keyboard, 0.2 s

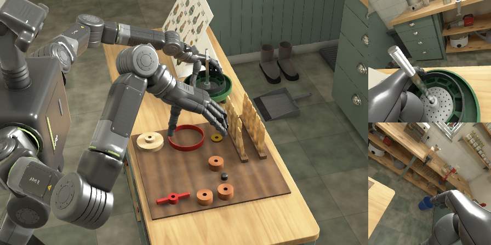R -5 843 1052, 7 100 -6, 100 -7 6, 96, tips 15 -12 123, 21 106 124, 4 106 125, -13 107 122, -28 104 102. L 38 1282 1893, 21 95 -22, -73 0 -68, 96, tips 15 23 117, 21 -120 116, 4 -120 118, -13 -115 118, -28 -108 100. Base. Camera 1357, -2 62 79, 100 4 0

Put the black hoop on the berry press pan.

L> thumb 4 2 1 index 1 -5 -1 middle -1 -4 0 ring -1 -2 -1
